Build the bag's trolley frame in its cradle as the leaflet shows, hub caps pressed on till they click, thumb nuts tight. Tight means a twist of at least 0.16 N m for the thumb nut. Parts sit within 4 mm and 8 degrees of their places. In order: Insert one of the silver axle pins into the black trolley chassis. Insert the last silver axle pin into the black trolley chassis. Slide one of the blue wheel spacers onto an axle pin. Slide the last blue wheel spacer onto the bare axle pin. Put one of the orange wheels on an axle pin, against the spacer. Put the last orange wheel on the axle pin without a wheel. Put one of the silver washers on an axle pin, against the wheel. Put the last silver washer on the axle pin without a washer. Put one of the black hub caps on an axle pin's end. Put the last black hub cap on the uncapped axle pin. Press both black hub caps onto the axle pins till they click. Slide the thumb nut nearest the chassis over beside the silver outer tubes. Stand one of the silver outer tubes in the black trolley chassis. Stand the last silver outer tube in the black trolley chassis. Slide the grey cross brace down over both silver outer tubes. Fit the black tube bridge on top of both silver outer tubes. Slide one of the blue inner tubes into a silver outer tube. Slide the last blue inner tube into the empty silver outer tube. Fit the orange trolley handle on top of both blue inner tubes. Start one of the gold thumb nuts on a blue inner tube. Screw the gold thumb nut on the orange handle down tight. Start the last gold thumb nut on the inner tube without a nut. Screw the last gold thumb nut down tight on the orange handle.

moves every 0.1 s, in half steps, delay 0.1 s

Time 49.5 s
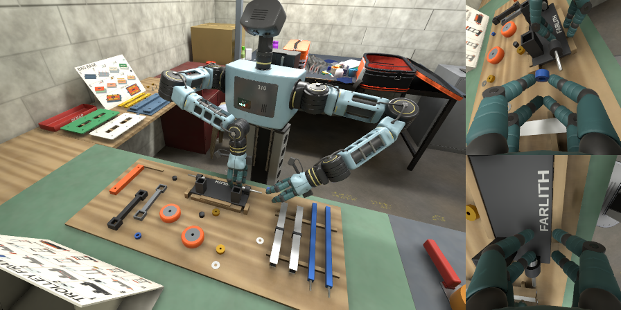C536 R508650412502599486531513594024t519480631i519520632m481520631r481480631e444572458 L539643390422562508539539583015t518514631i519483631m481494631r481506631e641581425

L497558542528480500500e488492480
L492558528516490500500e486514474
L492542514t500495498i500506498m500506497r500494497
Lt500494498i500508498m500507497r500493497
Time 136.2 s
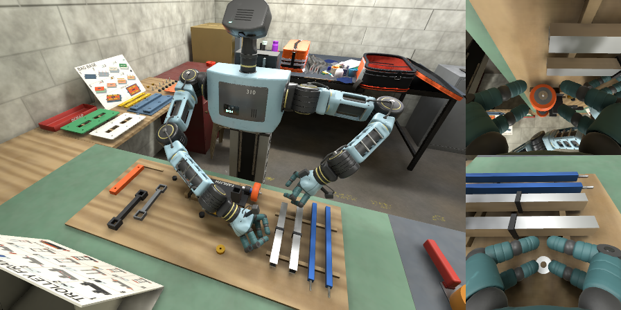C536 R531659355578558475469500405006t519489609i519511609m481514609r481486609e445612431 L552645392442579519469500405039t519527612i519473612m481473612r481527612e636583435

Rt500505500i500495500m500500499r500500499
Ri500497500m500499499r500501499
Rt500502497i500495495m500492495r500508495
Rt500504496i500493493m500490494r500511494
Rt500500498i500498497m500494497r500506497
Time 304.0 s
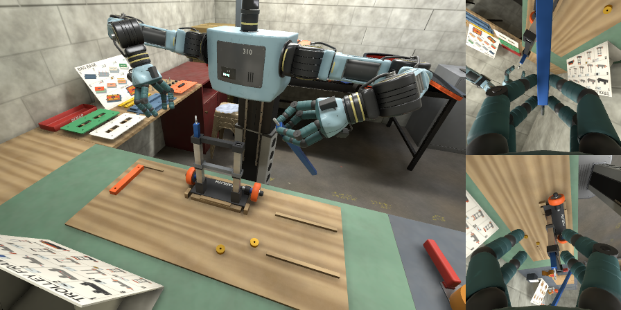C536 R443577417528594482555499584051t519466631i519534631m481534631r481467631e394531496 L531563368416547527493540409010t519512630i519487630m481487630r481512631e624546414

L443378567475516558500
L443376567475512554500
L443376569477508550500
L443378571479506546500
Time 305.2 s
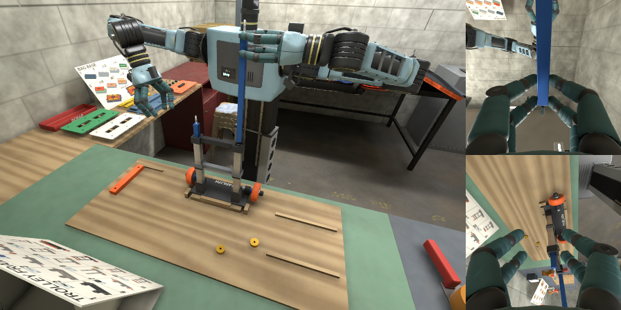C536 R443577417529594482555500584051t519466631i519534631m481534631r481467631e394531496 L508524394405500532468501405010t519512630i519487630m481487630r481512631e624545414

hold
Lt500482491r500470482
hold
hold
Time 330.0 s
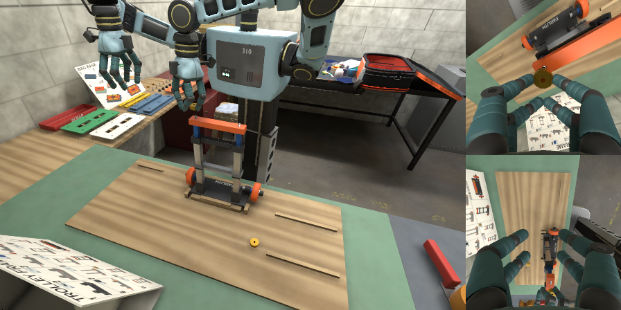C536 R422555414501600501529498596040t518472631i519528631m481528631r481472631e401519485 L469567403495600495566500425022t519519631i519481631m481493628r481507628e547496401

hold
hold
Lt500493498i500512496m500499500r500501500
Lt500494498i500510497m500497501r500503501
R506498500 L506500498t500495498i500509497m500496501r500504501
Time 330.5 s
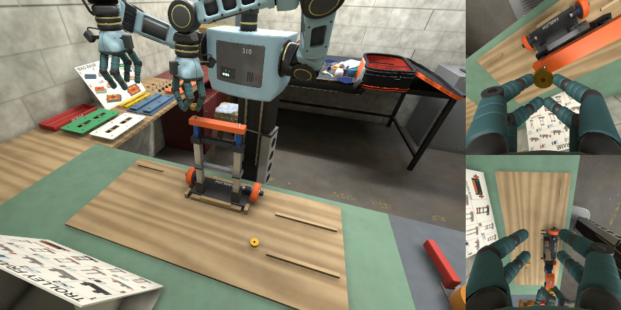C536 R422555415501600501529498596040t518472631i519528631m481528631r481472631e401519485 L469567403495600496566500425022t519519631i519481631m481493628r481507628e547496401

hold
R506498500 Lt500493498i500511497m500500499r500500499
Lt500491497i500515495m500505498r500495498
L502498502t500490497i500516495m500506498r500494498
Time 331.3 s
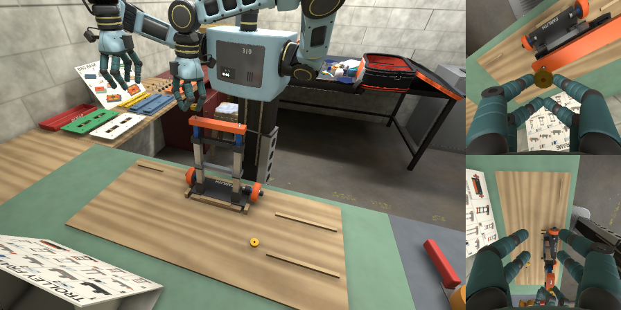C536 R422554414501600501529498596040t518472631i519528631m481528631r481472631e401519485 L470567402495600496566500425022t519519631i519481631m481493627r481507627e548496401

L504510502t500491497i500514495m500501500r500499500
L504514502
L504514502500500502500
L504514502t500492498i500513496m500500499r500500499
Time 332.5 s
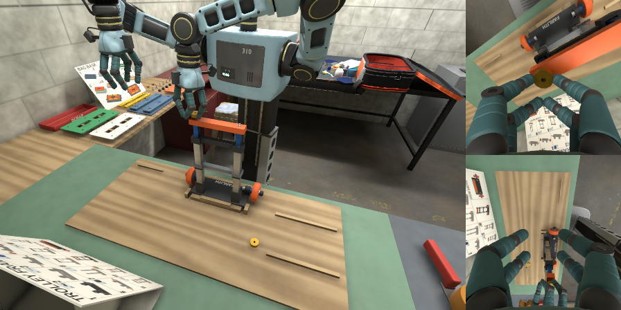C536 R422554414501600501529498596040t518472631i519528631m481528631r481472631e401519485 L470573402494600496566501425022t519519631i519481631m481492628r481508628e547498400

Lt500493498i500510497
Li500512496
L502498504500514500500t500490497i500515495m500503499r500497499
L500498506500536500500m500504499r500496499
L498498512500572500500t500489496i500517494m500504498r500496498
L496498516502608500500t500490497i500516495m500503499r500497499
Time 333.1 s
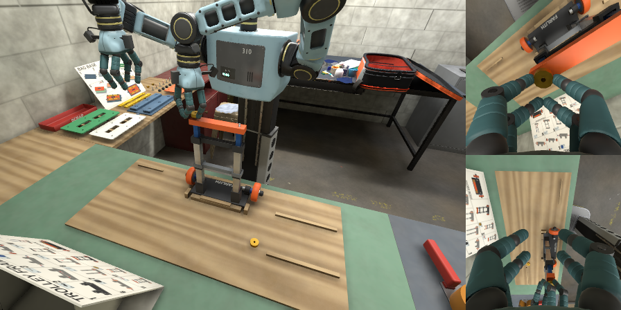C536 R422554414501600501529498596040t518472631i519528631m481528631r481472631e401519485 L469573403494600496557501418022t519519631i519481631m481493627r481507627e547498399

L498498520502632500500i500515495m500501499r500499499
L500498524500644500500t500491497i500514495m500501500e498540468
L506498524500646502500i500513495m500500501r500500501e498538472
L510498524500648502500t500492498i500513496r500500501e498538474
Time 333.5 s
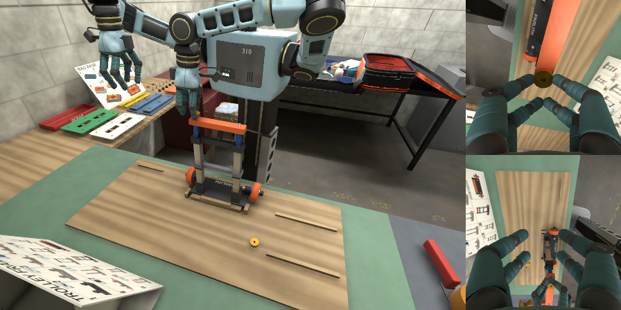C536 R422555414501600501529498596040t518472631i519528631m481528631r481472631e401519485 L469573406493600502485501401022t519519631i519481631m481493627r481507627e547504394

L516500522500648500500e498540474
L518500518500648500500t500493498i500512496m500499500r500501500e498538478
L522500514500648500500t500494498i500510497m500497500r500502500
L524500510500648500500t500495499i500508498m500496501r500504501
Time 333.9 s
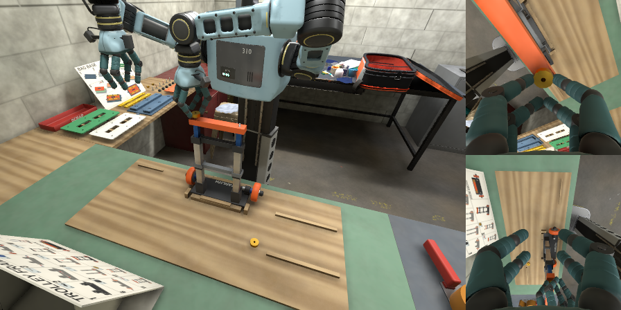C536 R422555414501600501529498596040t518472631i519528631m481528631r481472631e401519485 L471573410497600507415501448022t519519631i519481631m481492628r481508628e547510390

L526500506500648500500t500496499i500507498m500495501r500505501
L526498500500648500500t500494498i500509497m500499500r500502500
L524498494502648500500t500493498i500511497m500502500r500498500e500528486
L522500490500648500500t499491497i500514495m500505498r500495498e500526488
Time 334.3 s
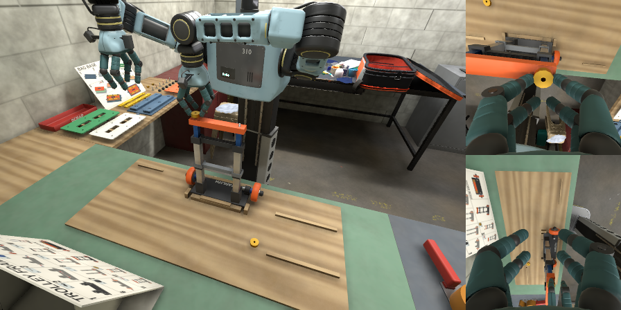C536 R422554414501600501529498596040t518472631i519528631m481528631r481472631e401519485 L475573410503600506405501532023t519519631i519480631m481489629r481512629e547516387

L520500486500648500500t499490497i500516495m500507498r500493498e500522490
L516500484500648500500i500515495m500504498r500496498e500524490
L512498482500648500500t500492498i500513496m500501500r500499500e500522492
L508498480500648500500t500493498i500511496m500498501r500502501e500524492
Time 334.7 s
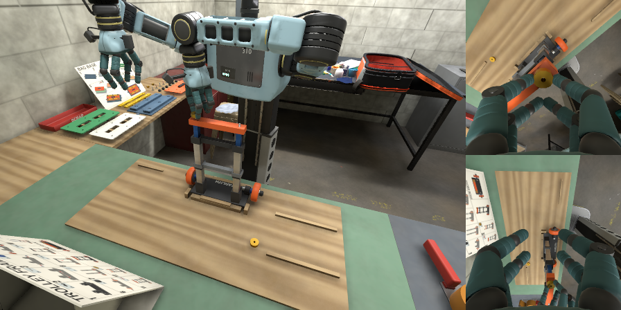C536 R422554414501600501529498596040t518472631i519528631m481528631r481472631e401518485 L478573407507600501474501597022t518519631i519481631m481493628r481507627e547521384

L502500478500648500500t500494498i500509497m500496501r500503501e500522492
L498500480500648500500t500495499i500508498m500495502r500505502e496520494
L492500482500648500500t500496499i500507498m500495502r500505502
L488498484500648500500m500498501r500503501
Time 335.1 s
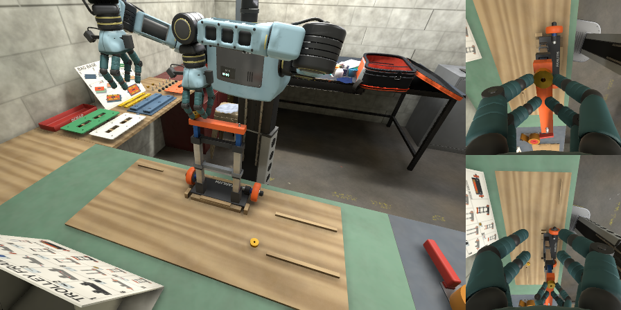C536 R422554414501600501529498596040t518472631i519528631m481528631r481472631e401518485 L477573403506600496548500588023t518519631i519480632m481489629r481511629e547524383

L484498488500648500500i500508497r500501500
L482500492500648502500
L486500496500618502500t500495498i500509497m500501499r500499499
L492498498500570502500t500494498i500510497m500502499r500498499
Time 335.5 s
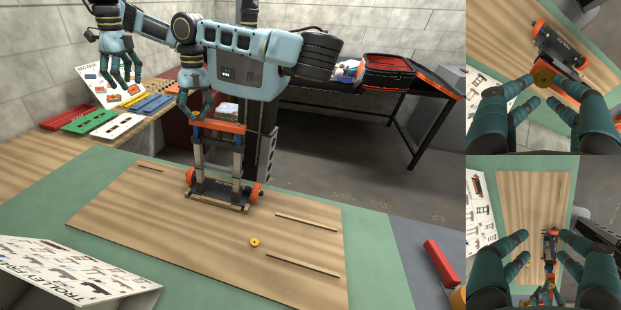C536 R422555414501600501529498596040t518472631i519528631m481528631r481472631e401519485 L474573401501600493598501520023t518519631i519480631m481488630r481513629e546528382

Lt500493498i500511497m500503499r500497499
L502498502498508500500t500491497i500515495m500506498r500494498
Lt500490496i500516494m500507497r500493497
Lt500490497i500515495m500504498r500496499
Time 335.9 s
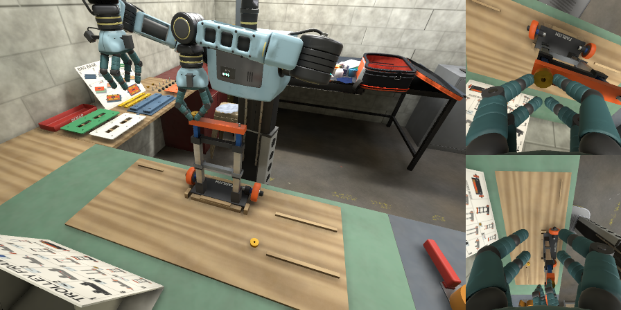C536 R422554414501600501529498596040t518472631i519528631m481528631r481472631e401519485 L473573401499600493600501499022t519519631i519481631m481492628r481508628e546529382

L502498502500498500500t500494499i500510497m500501500r500499500
L504498502502490500500t500498499i500503499m500499500r500501500
L508500502502472500500t500501500i500499500m500497501r500502500
L514500504500430500500t500503500i500497500m500496501r500504501e504488502
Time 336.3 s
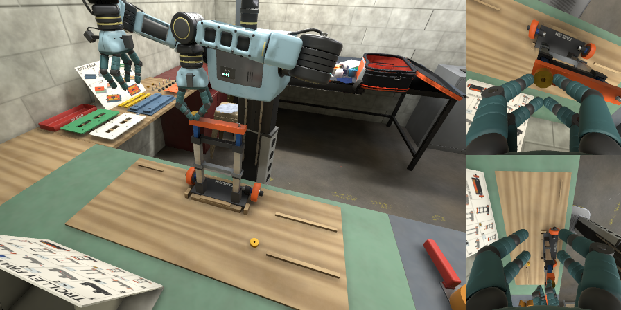C536 R422554414501600501529498596040t518472631i519528631m481528631r481472631e401519485 L473573401499600493600501502024t519520631i519480631m481493628r481508628e546529382

L520500506500392500500t500505500i500495500m500492501r500508501e504480504
L522498512500364500500t500508500i500493500m500487502r500513502
L520498516500354500500t500504500i500496500m500487502r500512502
L516498518500352500500t500501500i500499500m500490502r500509502
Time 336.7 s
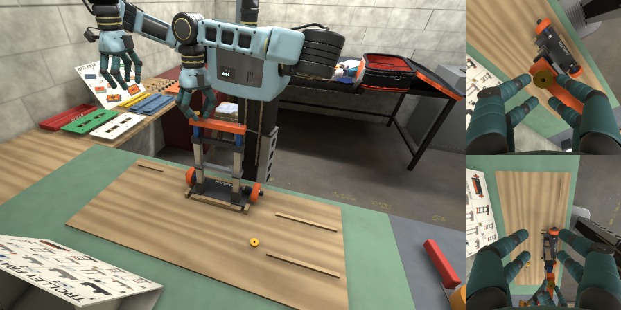C536 R422554414501600501529498596040t518472631i519528631m481528631r481472631e401518485 L476573402504600494580501560036t519526631i519474632m481483629r481517629e547526383

L512498520500352500500r500506502
L508500522500352500500t500499500e500478508
L504498524500352500500
L500498524500352500500m500499500r500501500
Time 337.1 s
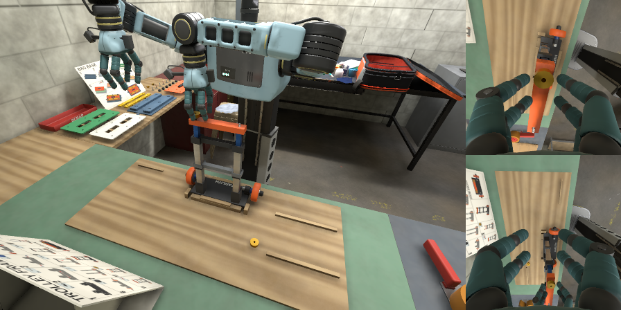C536 R422555414501600501529498596040t518472631i519528631m481528631r481472631e401518485 L478573405507600499505501600036t519526631i519474632m481476631r481525631e547524383

L494498524502352500500m500499500
L490498520502352500500
L486498516502352500500e498476510
L484498512502352500500e500472512
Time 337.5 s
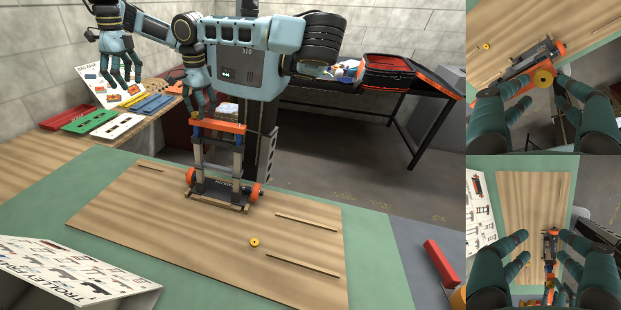C536 R422554414501600501529498596040t518472631i519528631m481528631r481472631e401519485 L476573409505600505427500568036t519526631i519474632m481475631r481525631e547520385

L482498508502352500500e500470514
L482498504502352500500
L482498498500352500500
L482498494500352500500
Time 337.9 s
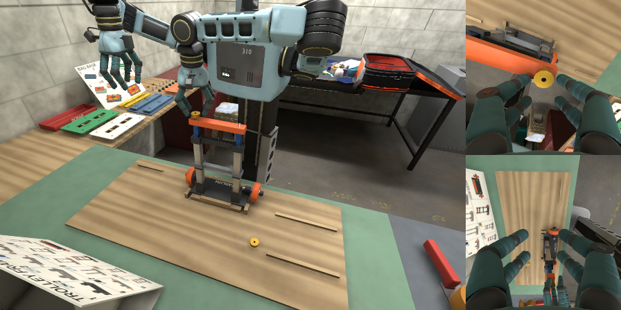C536 R422555414501600501529498596040t518472631i519528631m481528631r481472631e401519485 L473573410499600508401500488036t519526631i519474632m481475631r481525631e548515387

L484498490500352500500
L488498486500352502500e502460522
L492498482500352502500e500458526
L496498480500352500500e498456530
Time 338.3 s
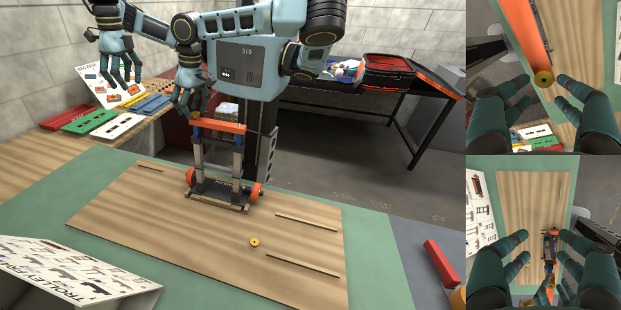C536 R422554414501600501529498596040t518472631i519528631m481528631r481472631e401519485 L470573408493600505446500416036t519526631i519474632m481475631r481525631e548510390

L500500480500352500500
L504498480500352500500
L508498482500362500500
L508498488500404500500
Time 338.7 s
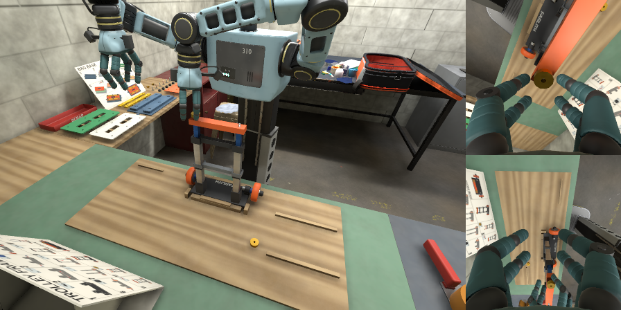C536 R422554414501600501529498596040t518472631i519528631m481528631r481472631e401519485 L469573404492600498529500404036t519526631i519474632m481475631r481525631e548502395

hold
hold
hold
hold
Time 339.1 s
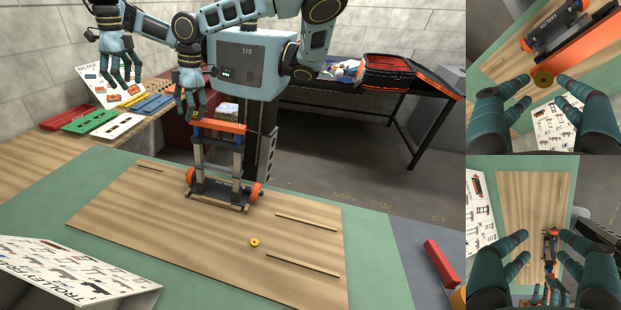C536 R422554414501600501529498596040t518472631i519528631m481528631r481472631e401519485 L470573403493600496557500418036t519526631i519474632m481475631r481525631e548499398

Lt500495500i500506500m500505500r500495500
L502502502
Lt500495500i500506500m500505500r500495500
L502500502500508500500t500495500i500506500m500505500r500495500
L500498508500548500500t500497500m500505500r500495500
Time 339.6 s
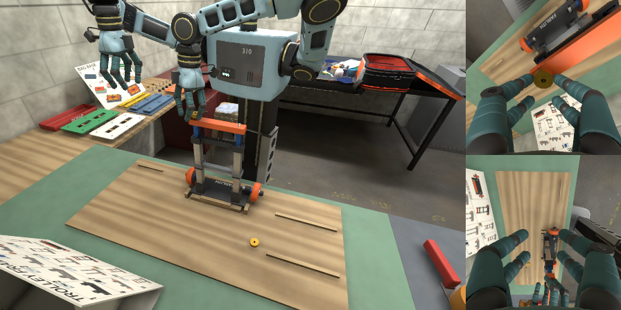C536 R422554414501600501529498596040t518472631i519528631m481528631r481472631e401519485 L470573403493600496557500418025t519521631i519479632m481480631r481520631e547499398

L498500514500594500500t500496499i500507498m500504499r500495499
L498500520500630502500t500493497i500512495m500508496r500491496
L502500522500644502500t500490496i500516493m500512495r500488495
L506498522500646502500m500510496r500491496e502540470
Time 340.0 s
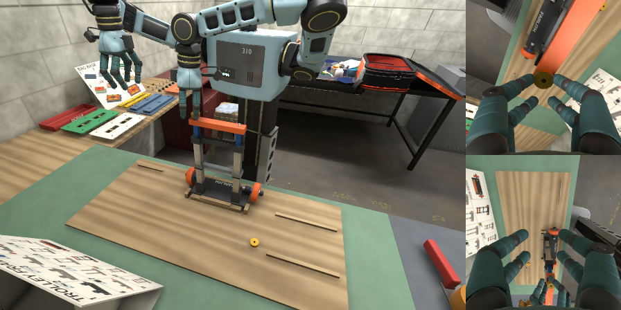C536 R422555414501600501529498596040t518472631i519528631m481528631r481472631e401519485 L469573405492600500507500400022t519520631i519481631m481487629r481513629e548503395

L510498522500648500500t500489497i500517494m500507498r500493498e500538474
L514498520500648500500r500497499e498538476
L518498518500648500500e498540476
L520498514500648502500e496538480
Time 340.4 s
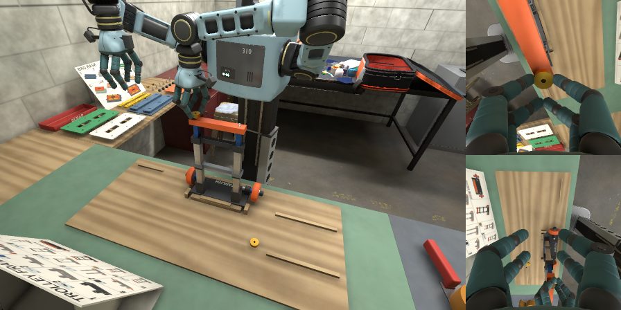C536 R422554414501600501529498596040t518472631i519528631m481528631r481472631e401519485 L470573409494600506428500430022t519519631i519481631m481493627r481507627e548509390

L522498508500648502500e498536482
L524498504500648500500e496534484
L524500500500648500500e496532486
L524500496500648500500
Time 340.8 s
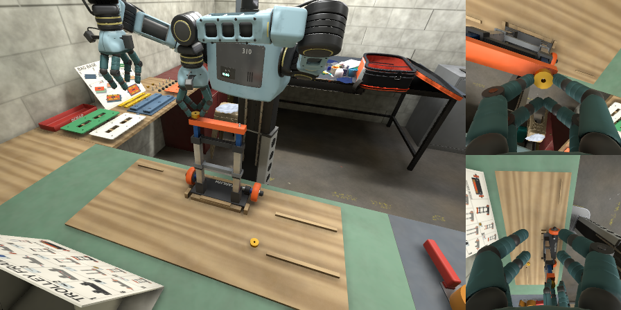C536 R422554414501600501529498596040t518472631i519528631m481528631r481472631e401519485 L474573410501600508401500510022t519519631i519481631m481493627r481507627e548516387

L522500492500648500500
L520498486500648500500
L516498484500648500500
L512500482500648500500e494520494
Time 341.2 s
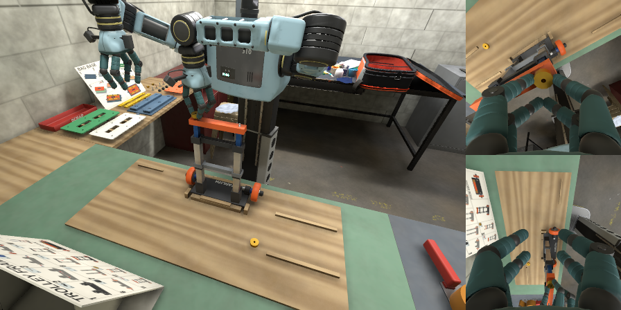C536 R422554414501600501529498596040t518472631i519528631m481528631r481472631e401519485 L477573408507600505444500583022t519519631i519481631m481493627r481507627e547521385

L506500480500648500500e496514496
L502498480500648500500
L498498480500648500500
L494500482500648500500
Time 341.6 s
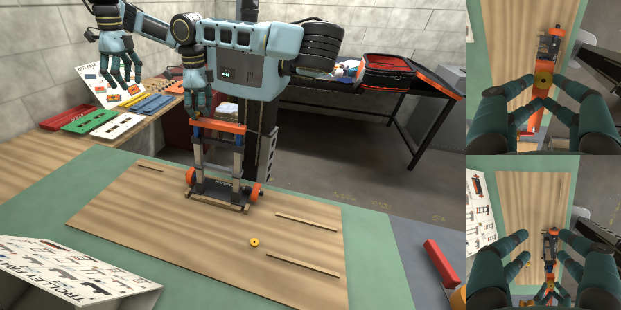C536 R422554414501600501529498596040t518472631i519528631m481528631r481472631e401519485 L478573404508600498527499596022t519519631i519481631m481493627r481507627e547524384

L488500484500648502500
L486500488500648502500
L484498492500640502500e496512498
L490498496498600500500
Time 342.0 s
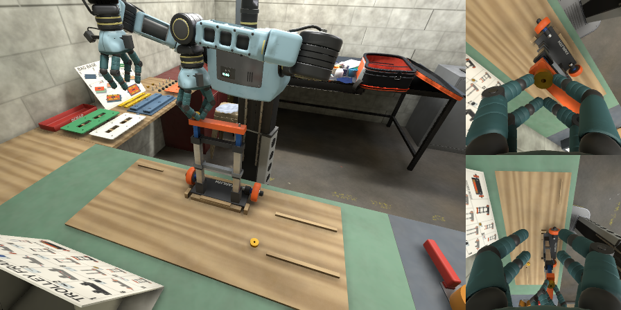C536 R422554414501600501529498596040t518472631i519528631m481528631r481472631e401519485 L475573401503600493591500541022t519519631i519481631m481493627r481507627e546528383

L494498500498554500500
L500498502
hold
hold
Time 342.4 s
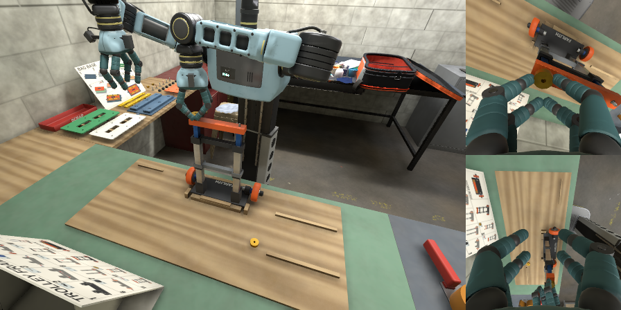C536 R422554414501600501529498596040t518472631i519528631m481528631r481472631e401519485 L474573401501600492600500509022t519519631i519481631m481493627r481507627e546528383

hold
L504498502500490500500t500495498i500509497m500501499r500499499
L506498502500474500500t500501500i500501500m500499500r500499500
L512498504500434500500t500502500i500498500m500498500r500502500
L518500508500394500500t500504500i500496500m500496501r500504501
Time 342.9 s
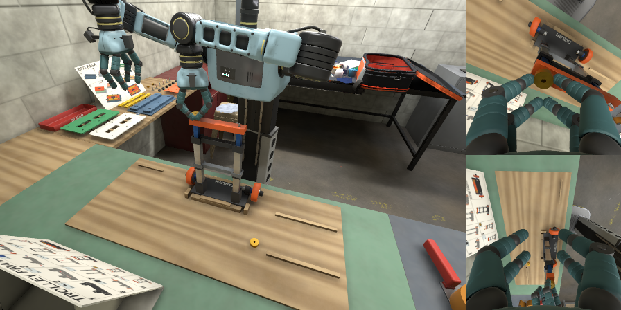C536 R422554414501600501529498596040t518472631i519528631m481528631r481472631e401519485 L474573401502600492598500517024t519521631i519480632m481492627r481507627e546528383

L520500512500366500500t500507500i500493500m500489502r500512502
L520500516500354500500m500487503r500514503
L516498518500352500500t500502500i500497500m500488503r500512503e504482504
L512498522500350500500t500499500m500492502r500508502e502478506
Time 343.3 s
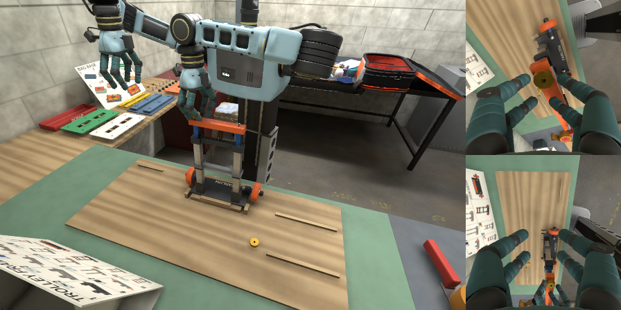C536 R422554414501600501529498596040t518472631i519528631m481528631r481472631e401519485 L477573403507600495559500581037t519527631i519474632m481482629r481518629e546526383

L506498522500350500500m500495501r500505501e502478506
L502498524500350500500e502482506
L498500522500352500500i500501499m500498500r500502500e502482506
L492498520500352500500e504480506
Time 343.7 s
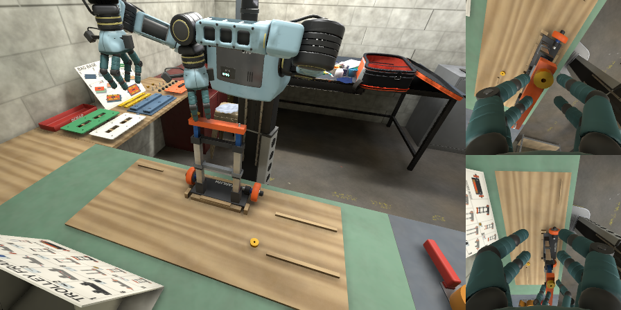C536 R422555414501600501529498596040t518472631i519528631m481528631r481472631e401519485 L478573407508600502475500597036t519526631i519474632m481476631r481524631e547523384

L488498518500352500500e504478508
L486498514500350500500e504478508
L484498512500350500500e504476510
L482498506500350500500e504472512
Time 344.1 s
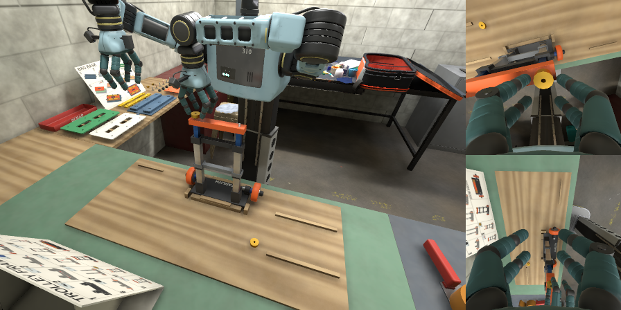C536 R422555414501600501529498596040t518472631i519528631m481528631r481472631e401519485 L475573409504600508410500543035t519526631i519475631m481475631r481525631e547519385

L482498502500352500500
L482498496500352500500
L482498492500350500500
L484498488500350500500
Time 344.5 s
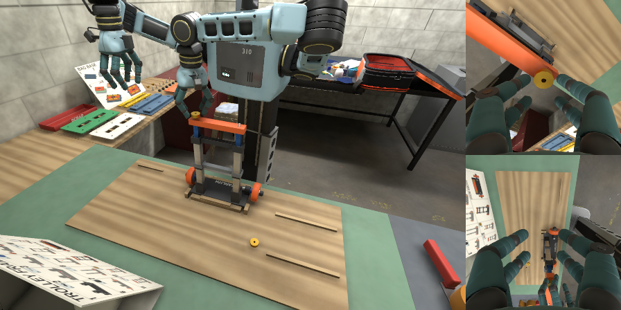C536 R422554414501600501529498596040t518472631i519528631m481528631r481472631e401519485 L471573409497600508409500458035t519526631i519475631m481475631r481525631e548514388

L488498484500350500500e500460524
L494498482500352500500
L498498480498352500500
L502498480498352500500
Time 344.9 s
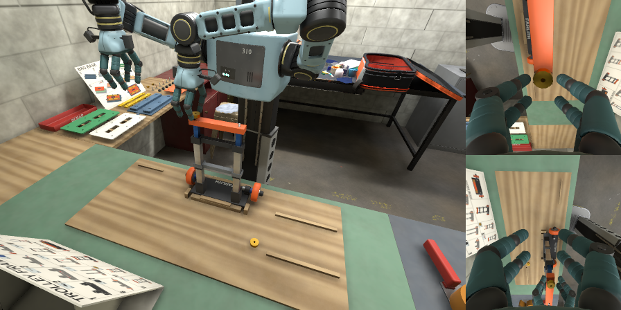C536 R422554414501600501529498596040t518472631i519528631m481528631r481472631e401519485 L469573406492600503475501403035t519526631i519475631m481475631r481525631e548507391

L506498480498350500500
L510498482500358502500
L510498488500400502500
L508498494500446500500
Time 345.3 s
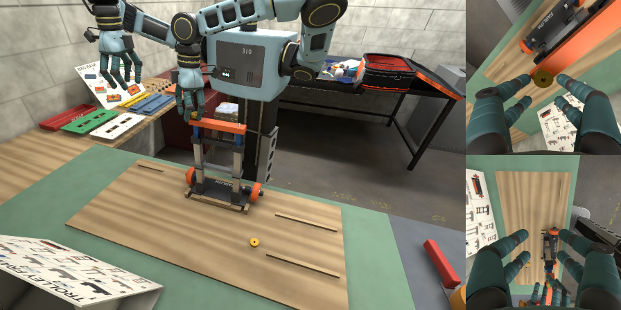C536 R422555414501600501529498596040t518472631i519528631m481528631r481472631e401519485 L470573403493600495557500418035t519526631i519475631m481475631r481525631e548500397

hold
hold
hold
hold
L502500504t500494499i500504500m500504500r500496500
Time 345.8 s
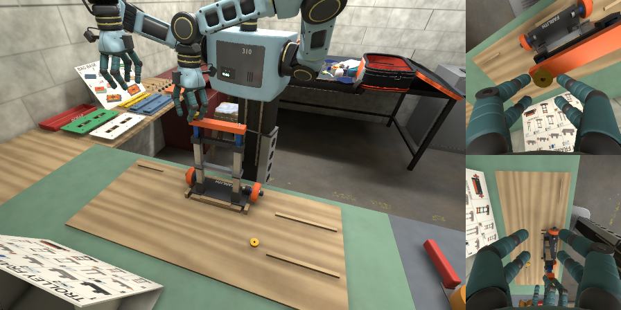C536 R422555414501600501529498596040t518472631i519528631m481528631r481472631e401519485 L470573402494600495568500427035t519526631i519475631m481475631r481525631e547499399

L502502504t500494499
Lt500495500i500504500m500504500r500496500
L502500502500508502500t500496500i500504500m500504500r500496500
L500500508500548502500t500501500i500504500m500504500r500496500
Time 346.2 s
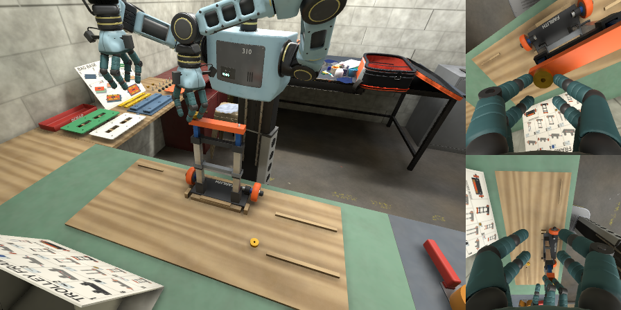C536 R422554414501600501529498596040t518472631i519528631m481528631r481472631e401519485 L470573402494600495568500426026t519520631i519478631m481479631r481521631e547499399

L496500514500594500500i500499500m500504500r500496500
L496500520500630500500t500497499i500502499m500502499r500498499e502534470
L498500522500644500500t500492498i500507498m500506498r500494498
L502498522500646502500t500489497i500514496m500511496r500489496
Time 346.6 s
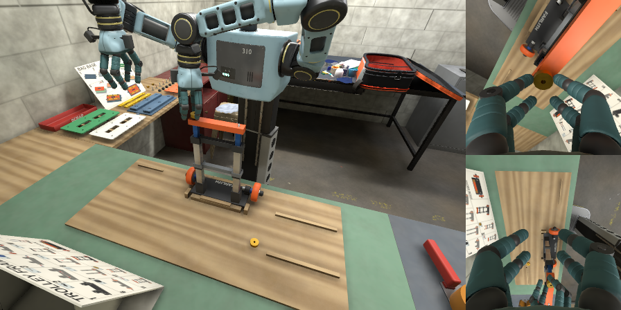C536 R422554414501600501529498596040t518472631i519528631m481528631r481472631e401519485 L469573405492600499520500402025t519520631i519479631m481483630r481517630e548502395

L506500522500646502500i500515495m500511496r500489496
L512500520500646500500t500491497i500516495m500508497r500492497
L516500520500646500500
L520498516500646500500
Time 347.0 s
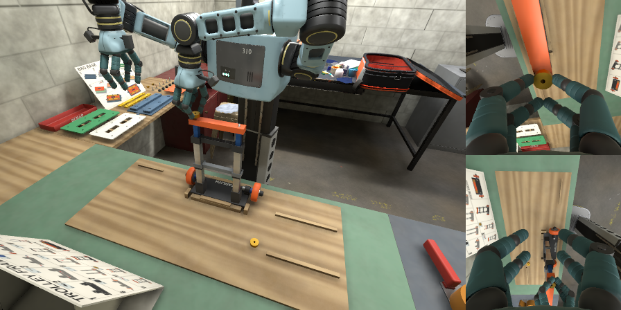C536 R422554414501600501529498596040t518472631i519528631m481528631r481472631e401519485 L470573408494600505439500421022t519518630i519480631m481493627r481507627e548509390

L522498512500646500500e498534482
L524498508500648502500e498530486
L524500504500648502500e496528488
L524500500500648500500
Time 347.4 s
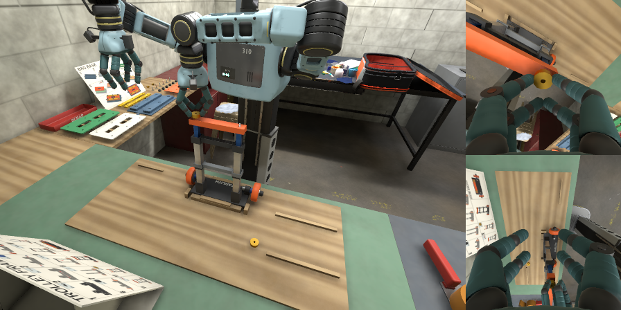C536 R422555414501600501529498596040t518472631i519528631m481528631r481472631e401519485 L473573410499600508400500495022t519518630i519480631m481493627r481507627e548515387

L522500494500646500500
L520498490500646500500
L518500486500646500500
L514500484500646500500e496520494
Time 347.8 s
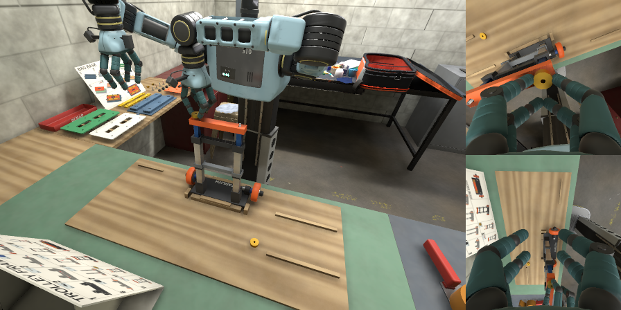C536 R422554414501600501529498596040t518472631i519528631m481528631r481472631e401519485 L477573409506600506432500573022t519518630i519480631m481493627r481507627e547520385

L510500482500646500500e498518494
L506498480500646500500e496514496
L502498480500648500500
L496500480500648500500
